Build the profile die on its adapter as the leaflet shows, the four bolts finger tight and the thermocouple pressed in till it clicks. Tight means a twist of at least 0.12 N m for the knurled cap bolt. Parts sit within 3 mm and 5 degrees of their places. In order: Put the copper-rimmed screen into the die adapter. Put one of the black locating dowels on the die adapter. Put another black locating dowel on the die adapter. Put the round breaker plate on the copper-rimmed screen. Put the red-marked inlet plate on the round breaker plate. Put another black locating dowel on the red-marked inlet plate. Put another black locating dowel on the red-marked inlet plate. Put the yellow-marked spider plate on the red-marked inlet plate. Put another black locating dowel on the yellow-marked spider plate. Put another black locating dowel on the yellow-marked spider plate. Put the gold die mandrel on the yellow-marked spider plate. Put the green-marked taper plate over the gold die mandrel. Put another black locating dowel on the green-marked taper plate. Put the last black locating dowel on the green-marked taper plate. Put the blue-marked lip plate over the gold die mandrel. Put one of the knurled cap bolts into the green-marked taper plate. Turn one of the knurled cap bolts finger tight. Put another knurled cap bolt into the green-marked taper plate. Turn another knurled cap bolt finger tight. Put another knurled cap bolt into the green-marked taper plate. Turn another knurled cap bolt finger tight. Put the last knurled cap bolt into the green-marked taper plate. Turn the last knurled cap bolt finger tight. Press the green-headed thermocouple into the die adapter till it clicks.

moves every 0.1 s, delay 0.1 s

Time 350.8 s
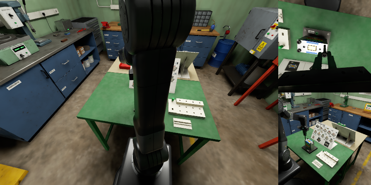C544 R498616382501600502400501493015e504506304

R501526499
R501527499
R500524499
R500518499
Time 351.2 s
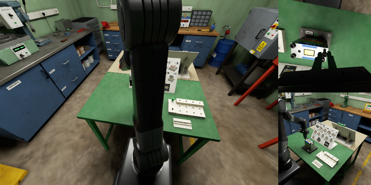C544 R498628382501600502400501493015e502508311

R500511500
R501505499
R500501499
hold
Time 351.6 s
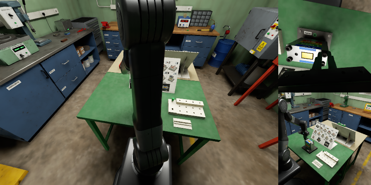C544 R498632382501600502400501493015e501509315

hold
R500501499500525500500
R500501499500550500500
R500501499501558500500
R500501499501559500500
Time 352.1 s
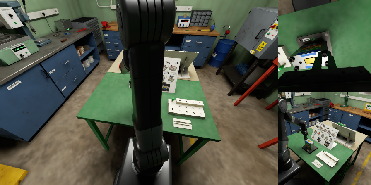C544 R498632382501600501404501529015e501509315

R500501499500560500500
R499501499500560501500
R499501499501559501500
R499501499500559500500
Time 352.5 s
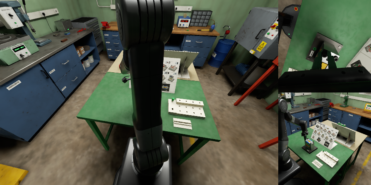C544 R499632382502600500473500596015e500509316

R499501499500560500500
R499500500500560500500
R499500500500560501500
R499500500501560500500
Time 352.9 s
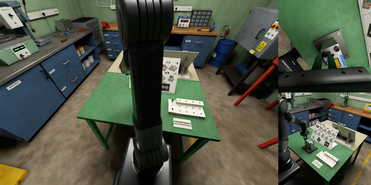C544 R499632382502600498559501581015e500510316

R499500500501560500500
R499500500501559500500
R499500500501559500500
R499500500501559500500
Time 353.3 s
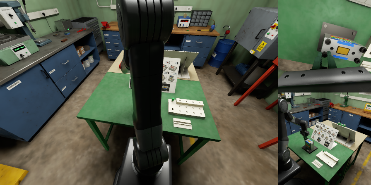C544 R498632382500600498600500504015e501510316

R500500501501559500500
R500500501501559500500
R500500501501559500500
R500500501501559500500
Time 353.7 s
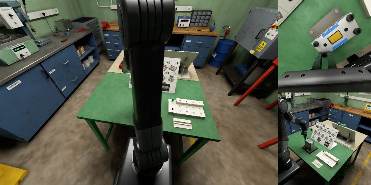C544 R498633382499600499565500424015e501509316

R500500500501559500500
R500500500501559500500
R501500500501558500500
R501500500501558500500
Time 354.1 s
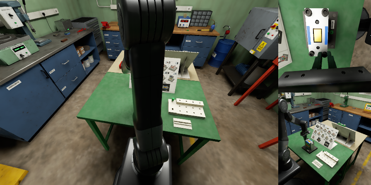C544 R498633382498600500481500402015e501509315

R501500500501559500500
R501500500501555500500
R501500499501534500500
R501500499500512500500
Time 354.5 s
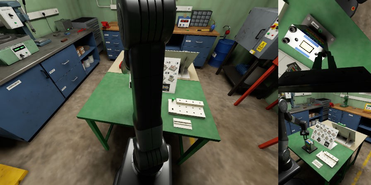C544 R498633382499600502415500447015e501509315

hold
hold
R500500499500500500514
R500500499500500500509
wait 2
